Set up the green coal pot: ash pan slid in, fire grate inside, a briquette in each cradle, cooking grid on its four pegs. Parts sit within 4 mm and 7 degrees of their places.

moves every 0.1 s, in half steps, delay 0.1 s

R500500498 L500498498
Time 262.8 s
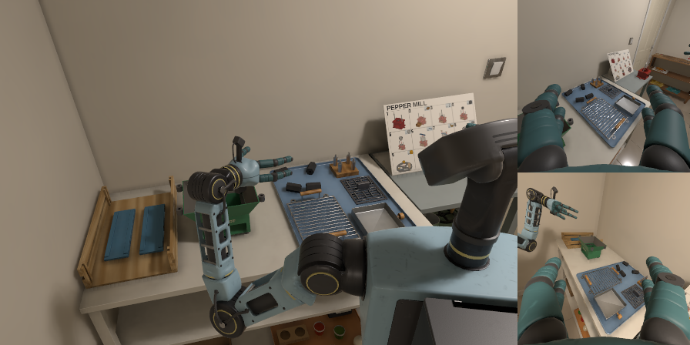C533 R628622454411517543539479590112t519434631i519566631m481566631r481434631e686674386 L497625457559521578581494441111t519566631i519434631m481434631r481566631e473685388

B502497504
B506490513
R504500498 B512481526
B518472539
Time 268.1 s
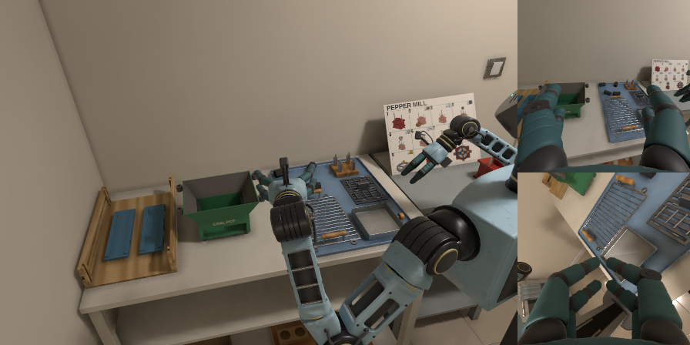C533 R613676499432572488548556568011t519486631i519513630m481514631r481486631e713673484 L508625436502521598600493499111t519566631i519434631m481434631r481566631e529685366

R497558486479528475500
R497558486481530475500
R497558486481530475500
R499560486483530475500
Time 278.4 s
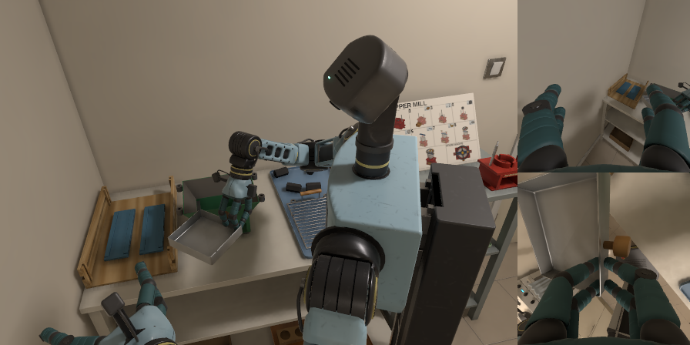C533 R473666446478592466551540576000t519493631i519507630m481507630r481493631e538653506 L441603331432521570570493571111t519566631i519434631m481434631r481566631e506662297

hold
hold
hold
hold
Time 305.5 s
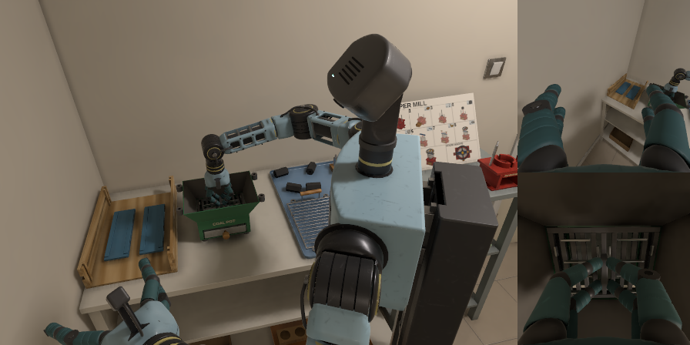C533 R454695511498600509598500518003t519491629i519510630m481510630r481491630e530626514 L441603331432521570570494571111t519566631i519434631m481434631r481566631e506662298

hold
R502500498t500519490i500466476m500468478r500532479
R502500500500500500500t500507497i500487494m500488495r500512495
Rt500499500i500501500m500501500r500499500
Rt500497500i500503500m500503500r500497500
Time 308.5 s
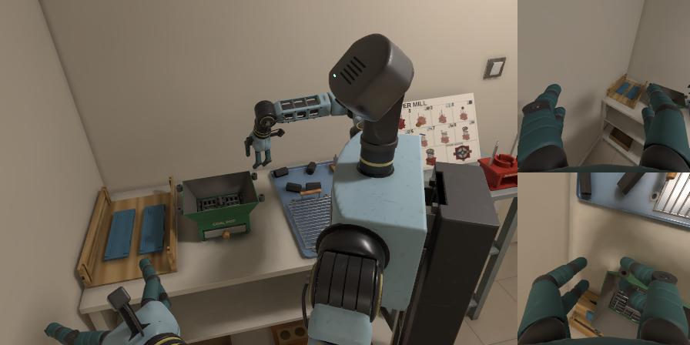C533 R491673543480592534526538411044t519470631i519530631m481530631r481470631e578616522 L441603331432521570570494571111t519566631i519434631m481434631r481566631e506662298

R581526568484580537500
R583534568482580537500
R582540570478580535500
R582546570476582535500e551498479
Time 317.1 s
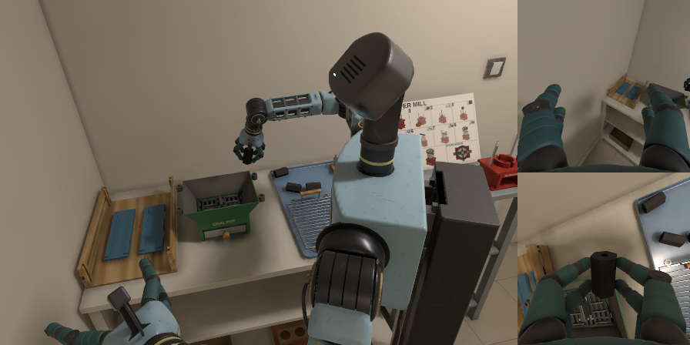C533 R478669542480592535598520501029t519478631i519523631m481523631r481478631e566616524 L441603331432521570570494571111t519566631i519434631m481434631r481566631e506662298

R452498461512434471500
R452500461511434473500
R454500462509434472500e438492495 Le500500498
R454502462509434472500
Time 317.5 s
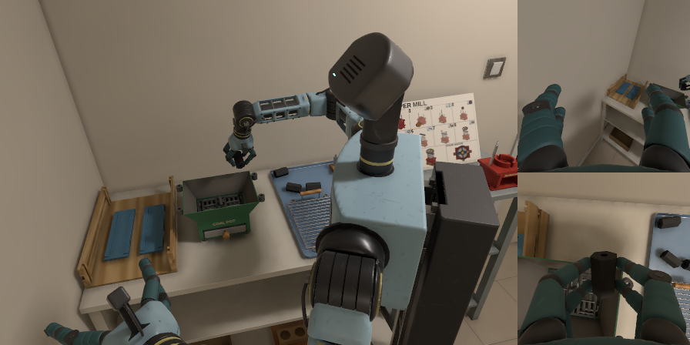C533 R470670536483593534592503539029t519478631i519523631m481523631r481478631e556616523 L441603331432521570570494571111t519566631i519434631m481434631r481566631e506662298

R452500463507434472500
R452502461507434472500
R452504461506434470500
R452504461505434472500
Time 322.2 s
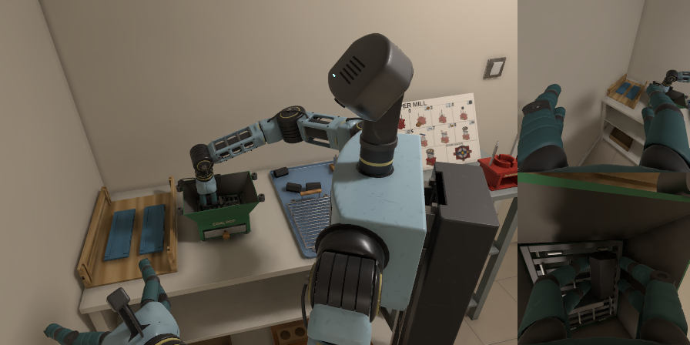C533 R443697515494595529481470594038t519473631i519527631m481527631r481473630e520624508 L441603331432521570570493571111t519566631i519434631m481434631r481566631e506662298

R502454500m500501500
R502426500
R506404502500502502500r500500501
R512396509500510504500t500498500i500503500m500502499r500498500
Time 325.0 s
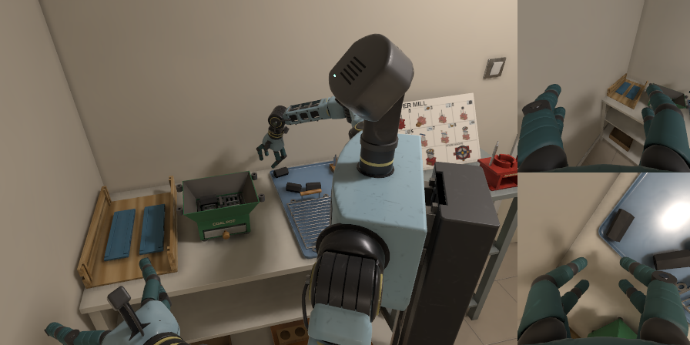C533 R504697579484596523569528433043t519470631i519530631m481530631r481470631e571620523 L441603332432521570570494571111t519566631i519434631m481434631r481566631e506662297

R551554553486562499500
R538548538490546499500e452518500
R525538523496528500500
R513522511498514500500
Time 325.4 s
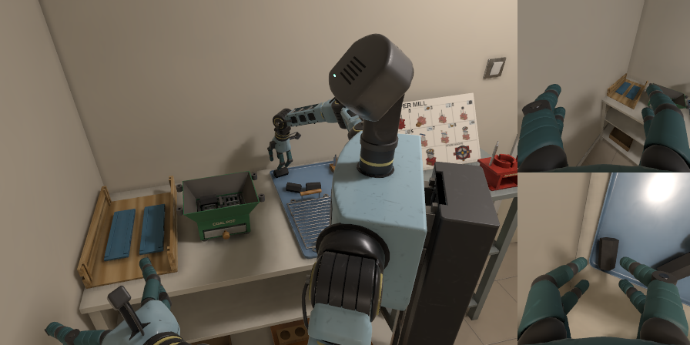C533 R512707587491598519542521412043t519470631i519530631m481530631r481470631e563624523 L441603332432521570570494571111t519566631i519434631m481434631r481566631e506662297

R506510504500506500500
hold
hold
hold
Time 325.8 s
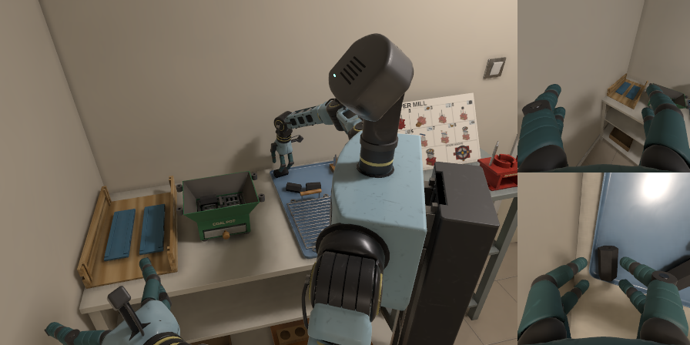C533 R513709588492598519538521410043t519470631i519530631m481530631r481470631e562624523 L441603332432521570570494571111t519566631i519434631m481434631r481566631e506662297

hold
hold
hold
R500498496
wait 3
R502504498
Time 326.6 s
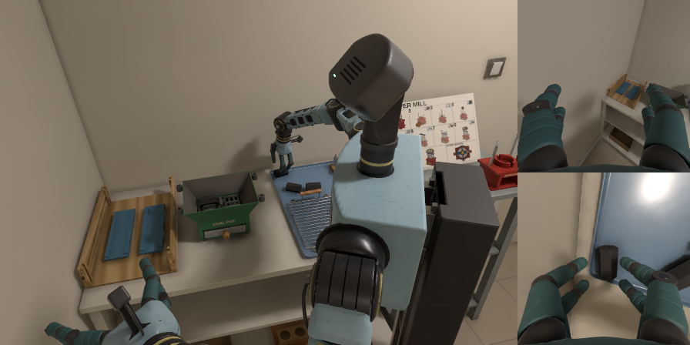C533 R513709588492598519538521410043t519470631i519530631m481530631r481470631e562624523 L441603332432521570570494571111t519566631i519434631m481434631r481566631e506662297

R502510498
R502522498
R500532500
R502540500
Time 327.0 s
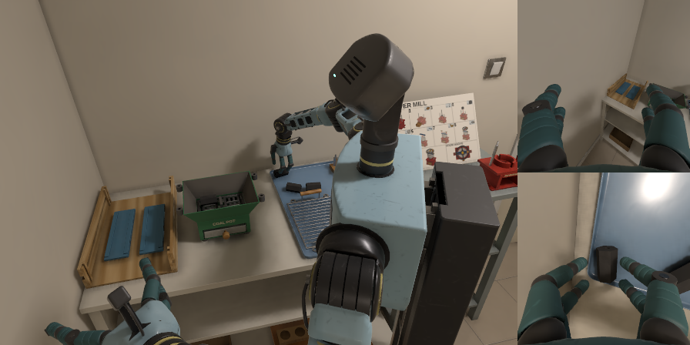C533 R513712588492598519538521410043t519470631i519530631m481530631r481470631e560626523 L441603332432521570570494571111t519566631i519434631m481434631r481566631e506662297

R500540500
R502534498
R502522498
R502512498
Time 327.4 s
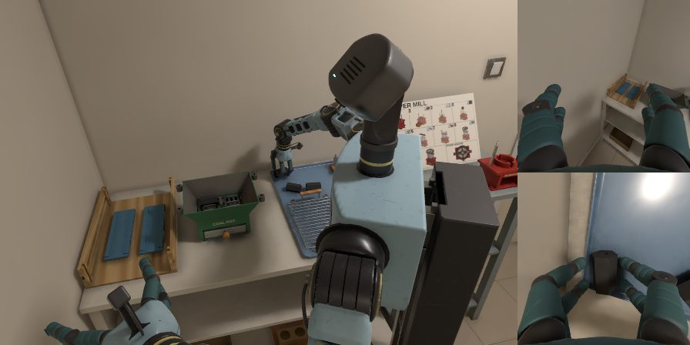C533 R513718588492598519538521410043t519470631i519530631m481530631r481470631e557629522 L441603332432521570570494571111t519566631i519434631m481434631r481566631e506662297

hold
hold
hold
Rt500505501i500494500m500494500r500506500
Rt500511501i500488500m500488500r500512500
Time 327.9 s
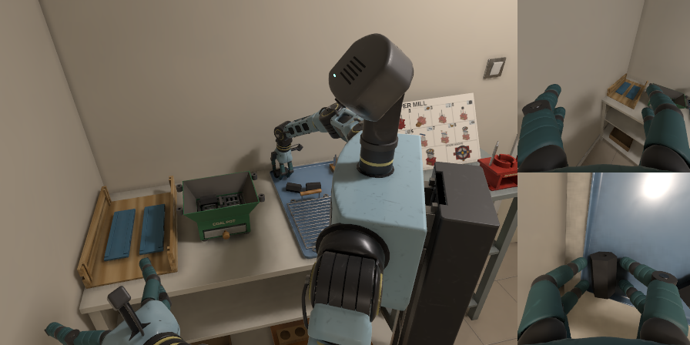C533 R513719588492598519538521410041t519471631i519529631m481529631r481471631e556630522 L441603332432521570570494571111t519566631i519434631m481434631r481566631e506662297

Rt500504500i500498500m500497499r500503500
Rt500504498i500493498m500493498r500507498
Rt500504498i500492498m500492498r500508498
R502494498t500505499i500491498m500491498r500509498
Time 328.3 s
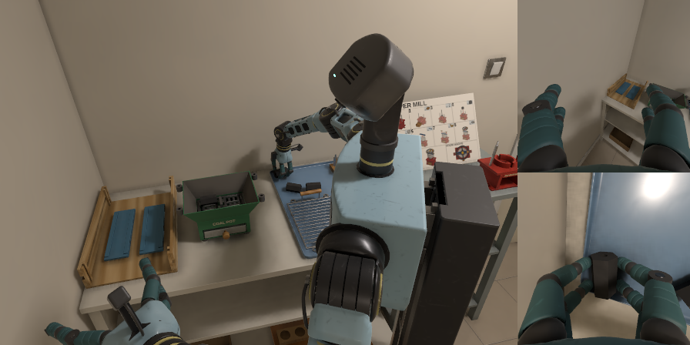C533 R513719588492598519538521410030t519477630i519523631m481523631r481477631e556630522 L441603332432521570570494571111t519566631i519434631m481434631r481566631e506662297

R502486498r500508498
R500472496
R497458490502500502500
R487440477504502506500
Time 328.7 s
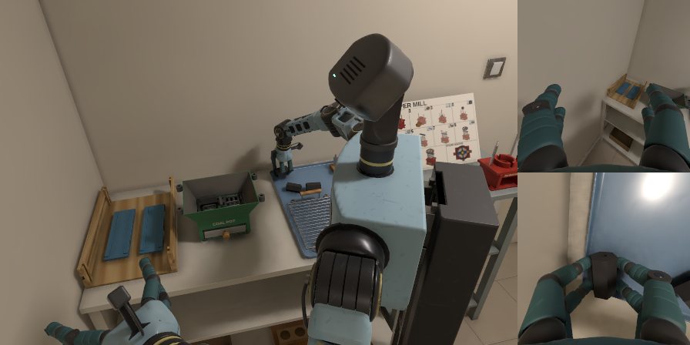C533 R512715588492598519538521410030t519477631i519522631m481523631r481477631e559628523 L441603332432521570570494571111t519566631i519434631m481434631r481566631e506662297

R476426461507502510500
R461416438509504514500
R450410421511504519500
R441406409513506521500
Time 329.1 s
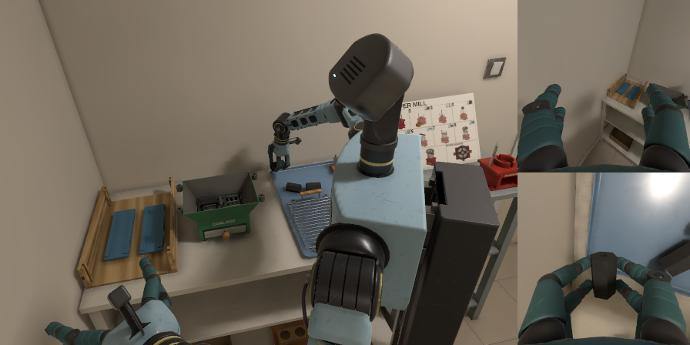C533 R507703580486596524535528411030t519477631i519522631m481523631r481477631e571620523 L441603332432521570570494571111t519566631i519434631m481434631r481566631e506662297

R437406405513506521500
R435406403511508519500
R435408403507508514500
R433408402503508510500
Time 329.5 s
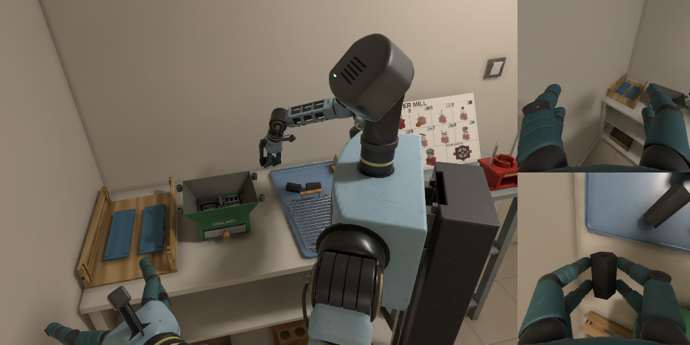C533 R496688565477592532528538412030t519477631i519522631m481523631r481477631e578617522 L441603332432521570570494571111t519566631i519434631m481434631r481566631e506662297

R433414400500508508500
R429424396498508502500
R427440392494508498500
R422458388490510491500
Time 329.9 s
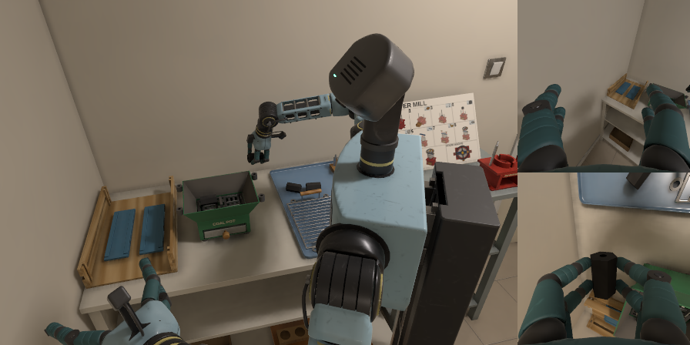C533 R484675548476591533523538410030t519477631i519522631m481523631r481477631e573617523 L441603331432521570570494571111t519566631i519434631m481434631r481566631e506662297

R418476386487512485500e388496504 Le500502500
R418492386483512481500
R422504390481512477500
R435522405483510479500
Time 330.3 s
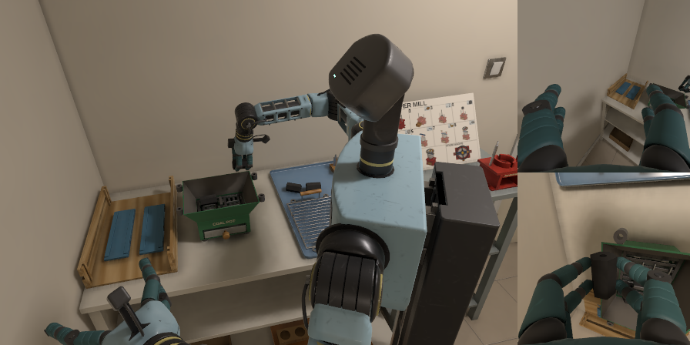C533 R471673530487596526519528406030t519477631i519522631m481523631r481477631e554616523 L441603331432521570570494571111t519566631i519434631m481434631r481566631e506662297

R450540425487506483500
R470560452491504489500
R487576475
R497580490
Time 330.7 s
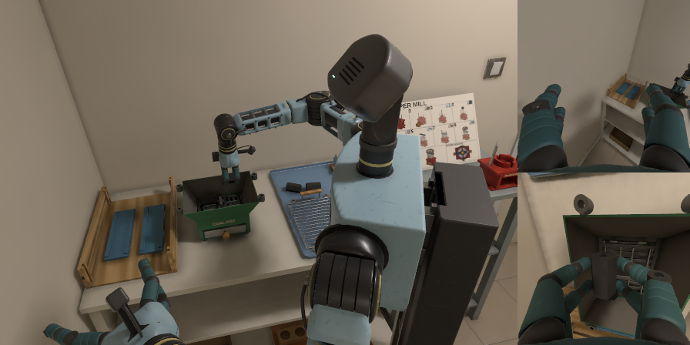C533 R464681520496598520518521404030t519477631i519522631m481523631r481477631e542619520 L441603331432521570570493571111t519566631i519434631m481434631r481566631e506662297

R500576496
R502558500
R502540500
hold
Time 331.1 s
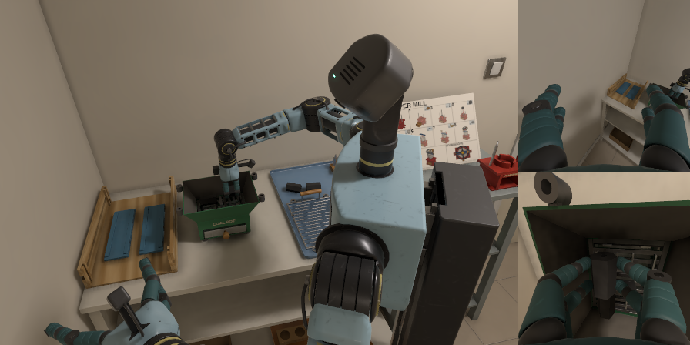C533 R464692519496598520518520404030t519477631i519522631m481523631r481477631e540623519 L441603331432521570570494571111t519566631i519434631m481434631r481566631e506662297

R502508500
hold
hold
hold
hold
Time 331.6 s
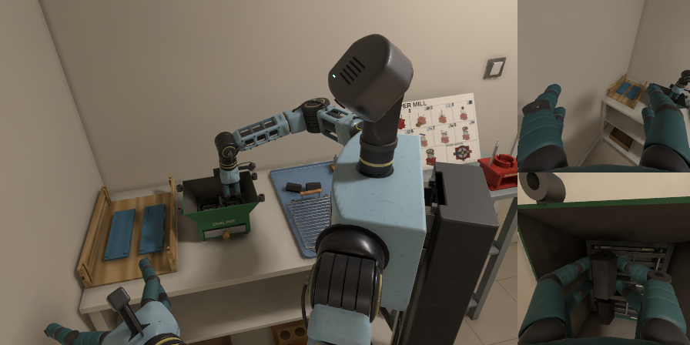C533 R464693519496598520518521404030t519477631i519522631m481523631r481477631e540623519 L441603331432521570570493571111t519566631i519434631m481434631r481566631e506662297

hold
hold
R504498500
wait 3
R502500500502500500500
R502502500504502500500
R502506500508502500500
R502512500510502501500
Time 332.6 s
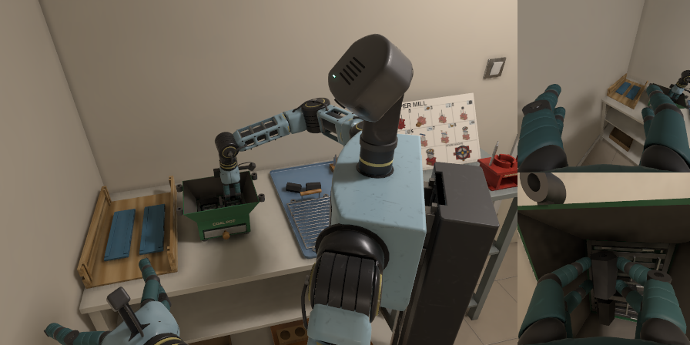C533 R464694520496598521518522404030t519477631i519522631m481523631r481477631e540623519 L441603331432521570570493571111t519566631i519434631m481434631r481566631e506662297

R502516500
R504518498506500500500
R504514500
R504510500
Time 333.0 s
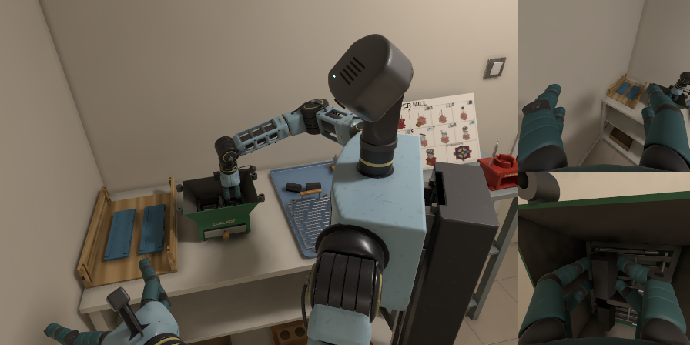C533 R464696520496597526517526405030t519477631i519522631m481523631r481477631e539624519 L441603331432521570570493571111t519566631i519434631m481434631r481566631e506662297

Rm500494499r500509497
hold
hold
hold
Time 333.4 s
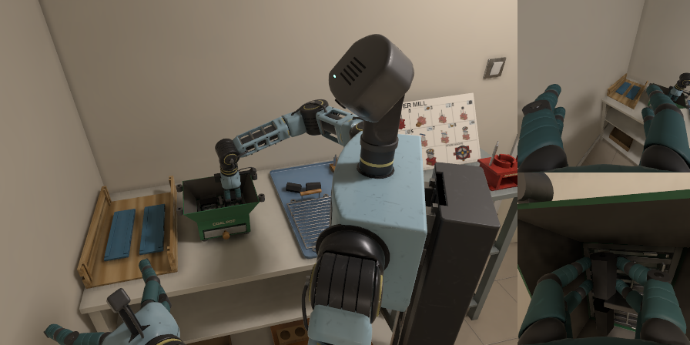C533 R464697519496596526517526405030t519477631i519522631m481523631r481477631e539625519 L441603331432521570570493571111t519566631i519434631m481434631r481566631e506662297

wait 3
Rt500502499i500496499m500497499r500504499
Rt500501500i500501500m500501500r500501500
Rt500498500i500502500m500502500r500498500
Rt500496500i500504500m500504500r500497500
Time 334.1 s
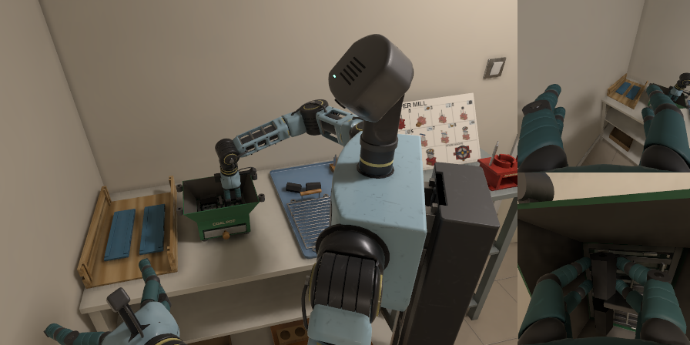C533 R464697520496596526517526405031t519476631i519523631m481524631r481476631e539625519 L441603331432521570570493571111t519566631i519434631m481434631r481566631e506662297

Rt500497500m500503500r500497500
hold
hold
Rm500502500
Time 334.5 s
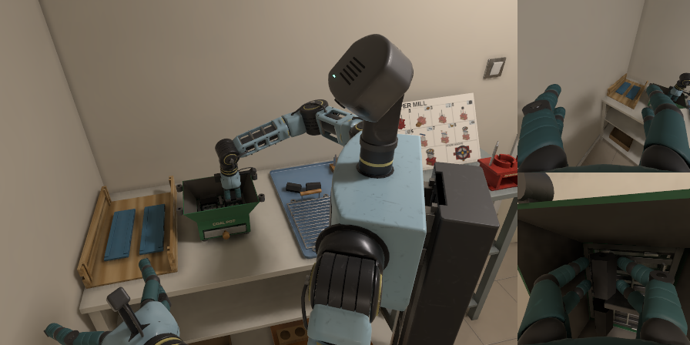C533 R464697520496596526517526405037t519473631i519526630m481526630r481473631e539625519 L441603331432521570570494571111t519566631i519434631m481434631r481566631e506662297

R502496500
R502490500i500501500m500502501
R502474500i500501500
R502452500
R504426500
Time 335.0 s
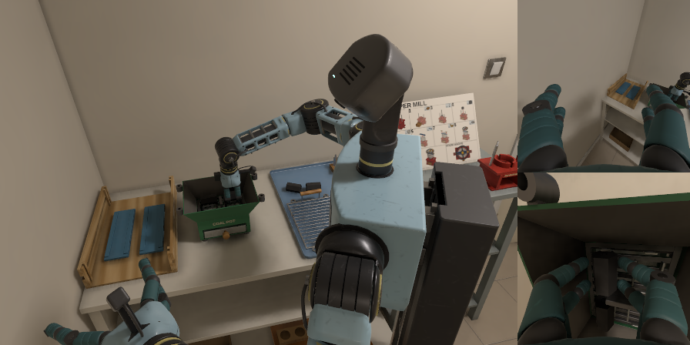C533 R464694520496596526517527405038t519473631i519527631m481528631r481473631e540624519 L441603331432521570570493571111t519566631i519434631m481434631r481566631e506662297

R506404500500502502500i500501500r500499500e516462509
R520396509502502504500t500497500i500503501m500502500r500497500
R541404518504502508500
R570426532507502510500
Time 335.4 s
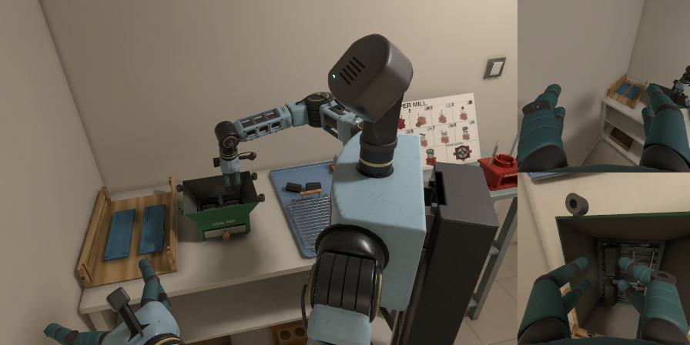C533 R466678521494596527516528405042t519471631i519529631m481529631r481471631e545618521 L441603331432521570570493571111t519566631i519434631m481434631r481566631e506662297

R600454545507504514500
R619478554507504516500i500501500
R631496561505504518500
R633510561503504514500
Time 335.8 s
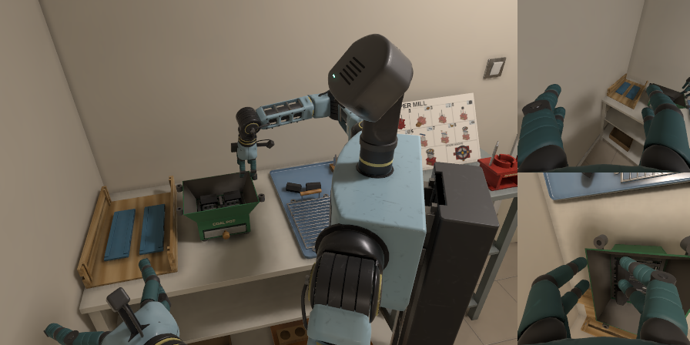C533 R484672529485594531511533406044t519470631i519530631m481529631r481470631e567616524 L441603331432521570570493571111t519566631i519434631m481434631r481566631e506662297

R631524561499506510500
R627540559496506506500
R623554556490506501500
R621564556484506497500
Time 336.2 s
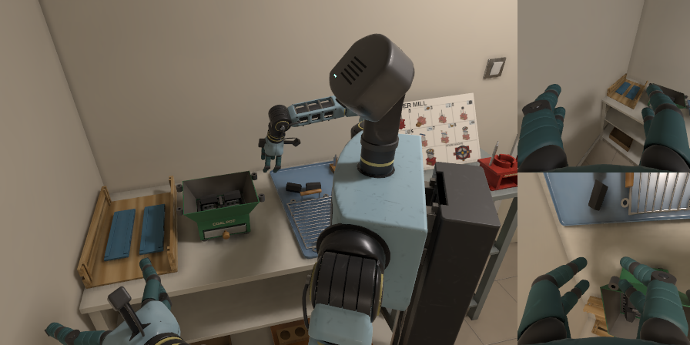C533 R504678539481594530507532405044t519470631i519530631m481529631r481470631e590615519 L441603331432521570570494571111t519566631i519434631m481434631r481566631e506662297

R619568556480506493500e574496466
R619568558479506489500e549500473
R617568558475506487500e535502480
R615570556473506483500
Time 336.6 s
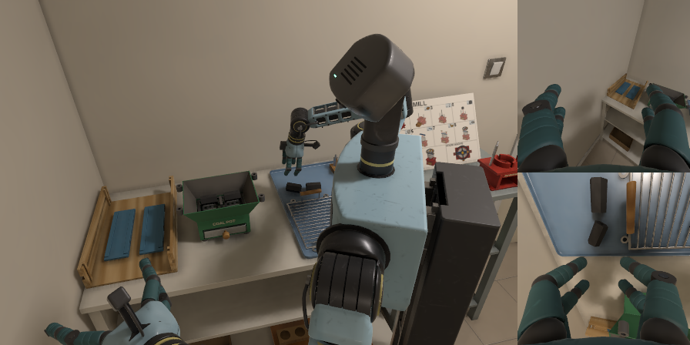C533 R524690548487597519505520402044t519470631i519530631m481530631r481470631e600614513 L441603331432521570570494571111t519566631i519434631m481434631r481566631e506662297

R609574554471506480500
R596574547473506483500
R574572538479504485500
R551562525487504489500
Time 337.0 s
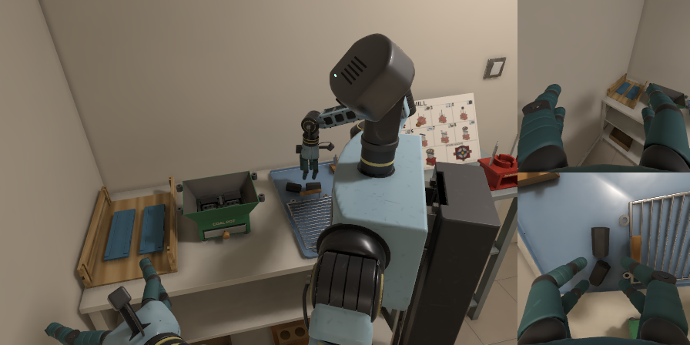C533 R540702556497600503503503400044t519470631i519530631m481530631r481470631e598615514 L441603332432521570570494571111t519566631i519434631m481434631r481566631e506662297

R529548514
R514532505
R506516500500500498500
hold
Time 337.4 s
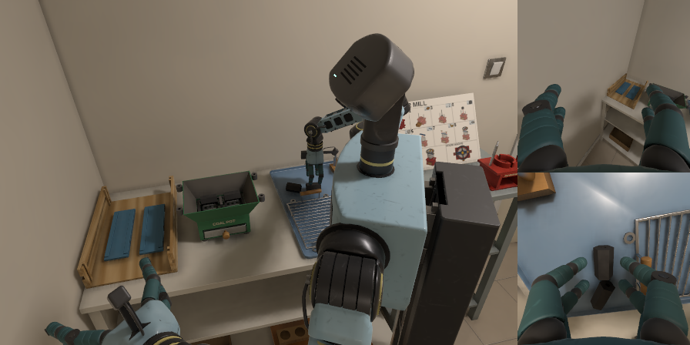C533 R544709558500600500502500400044t519470631i519530631m481530631r481470631e595615516 L441603332432521570570494571111t519566631i519434631m481434631r481566631e506662297

hold
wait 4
R500500496
hold
hold
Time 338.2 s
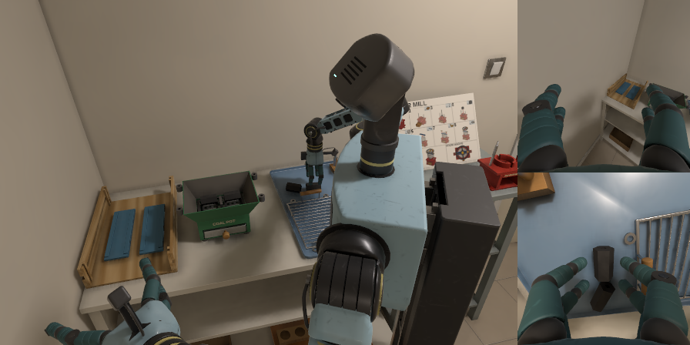C533 R544709558500600500502500400044t519470631i519530631m481530631r481470631e595615516 L441603332432521570570494571111t519566631i519434631m481434631r481566631e506662297

R500498498
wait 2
R502504500
R502510500
R502522500
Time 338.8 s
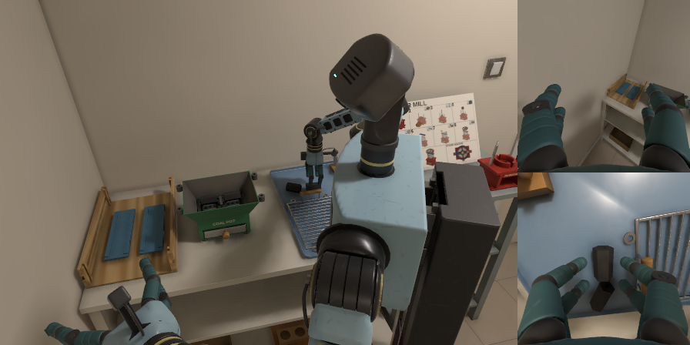C533 R544710558500600500502500400044t519470631i519530631m481530631r481470631e595615516 L441603332432521570570494571111t519566631i519434631m481434631r481566631e506662297

R500532498
R500540498
R500540498
R502532500
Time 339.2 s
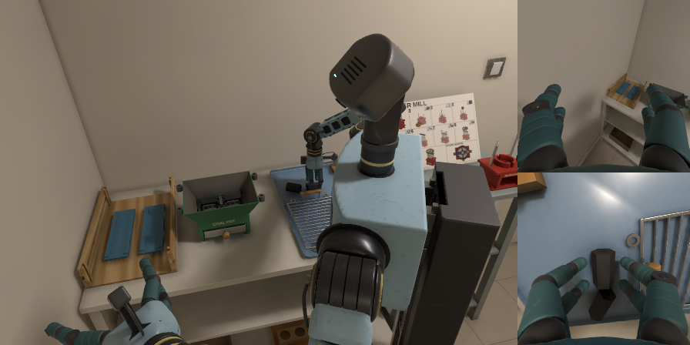C533 R544716558500600500503500400044t519470631i519530631m481530631r481470631e592616518 L441603332432521570570494571111t519566631i519434631m481434631r481566631e506662297

R502522500
R502512500
hold
hold
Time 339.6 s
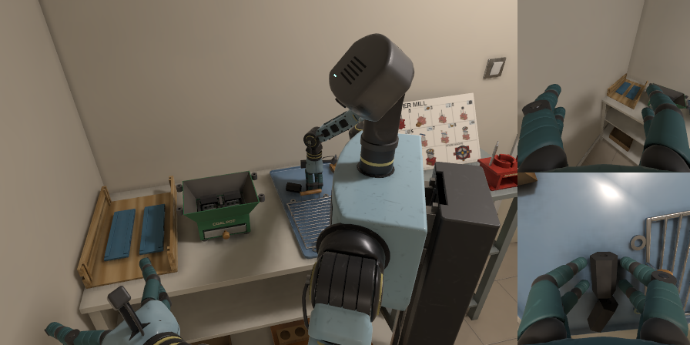C533 R544719558500600500503500400044t519470631i519530631m481530631r481470631e590617519 L441603332432521570570494571111t519566631i519434631m481434631r481566631e506662297

hold
Rt500512500i500488500m500489500r500511500
hold
Rt500502500i500496499m500496499r500503500
Rt500503498i500492497m500492497r500507498
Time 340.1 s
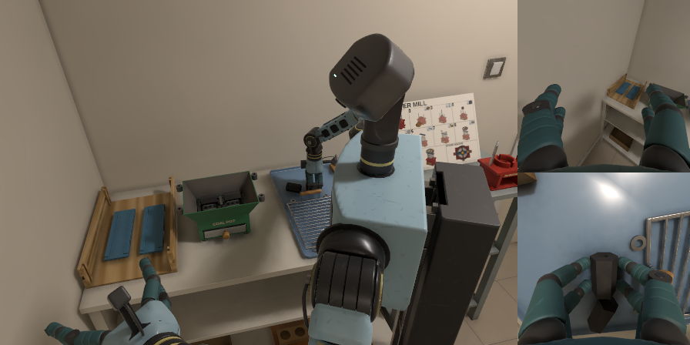C533 R544719558500600500503500400033t519476632i519525632m481525632r481475631e590617519 L441603332432521570570494571111t519566631i519434631m481434631r481566631e506662297

R500498498i500491497m500491497
R500492498m500492498
R502480498i500493498m500493498
R502464498r500508498
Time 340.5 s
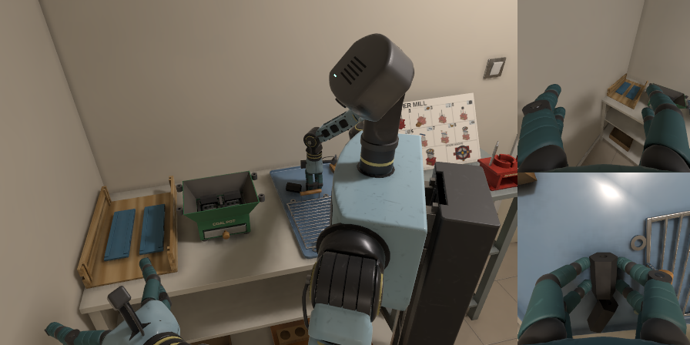C533 R544718558500600500503500400033t519475631i519524631m481524631r481475631e590617518 L441603332432521570570494571111t519566631i519434631m481434631r481566631e506662297

R498446496
R492426494502500502500e541492482
R479412485506500506500e547490476
R461404474511498513500e549492473
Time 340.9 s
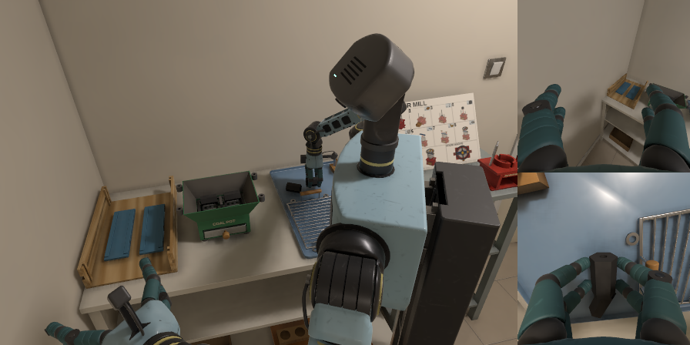C533 R543709557499600501502501400033t519475631i519524631m481524631r481475631e596615516 L441603332432521570570494571111t519566631i519434631m481434631r481566631e506662297

R440406459517498517500e543492474
R419414448523496521500e535494478
R405422439527496523500
R397426435527494525500
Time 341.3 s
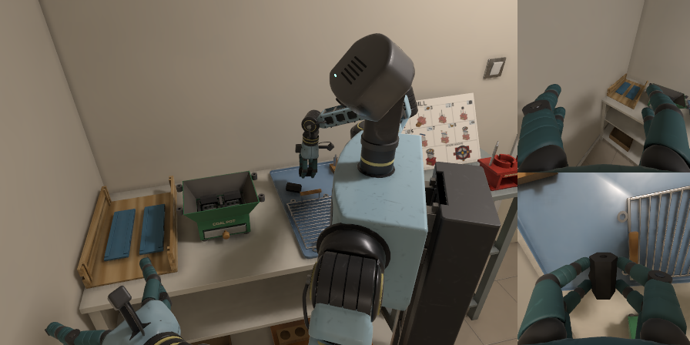C533 R532694551490599511503512401033t519475631i519524631m481524631r481475631e602614512 L441603332432521570570494571111t519566631i519434631m481434631r481566631e506662297

R395426433523494523500
R395428433521494521500
R395430435517494519500
R391436434515494515500
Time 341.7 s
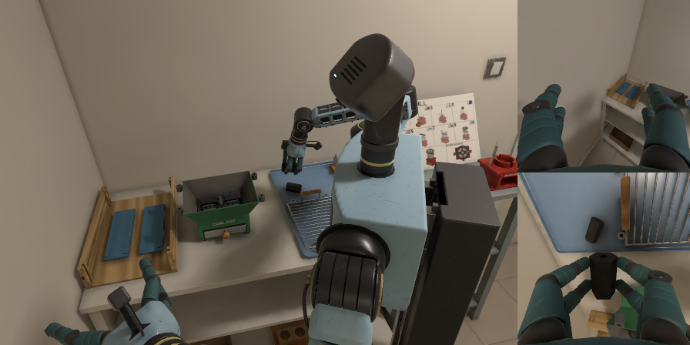C533 R515682541477594524504526403033t519475631i519524631m481524631r481475631e599614514 L441603331432521570570494571111t519566631i519434631m481434631r481566631e506662297

R389442432511494511500
R385452430
R381464430502494500500
R380476428496494496500
